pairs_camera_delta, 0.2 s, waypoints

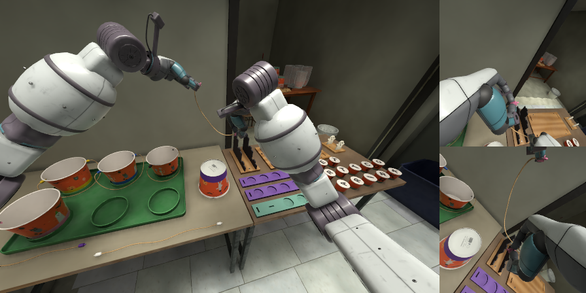R 75 -52 589, 23 70 67, -35 -59 73, 0, tips 25 44 133, 27 69 136, 9 56 78. L -80 -217 548, 77 40 50, 28 49 -82, 0, tips 25 -45 133, 28 -69 135, 9 -56 79. Base. Head 0 35. Camera 1416, 0 -82 -57

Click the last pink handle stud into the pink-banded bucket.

R: position x=+35 y=-14 z=+2 rotation rx=-7.6 ry=-2.3 rz=+25.0 thumb thumb_x=+1 thumb_y=+7 thumb_z=-4 index index_x=+1 index_y=-9 index_z=-5 middle middle_x=+0 middle_y=+0 middle_z=+0 | L: position x=-30 y=+111 z=+16 rotation rx=-1.5 ry=-3.0 rz=+23.9 thumb thumb_x=+1 thumb_y=-8 thumb_z=-4 index index_x=+1 index_y=+8 index_z=-3 middle middle_x=+0 middle_y=+1 middle_z=+0 | base forward=+0 left=+0 turn_left=+0.0
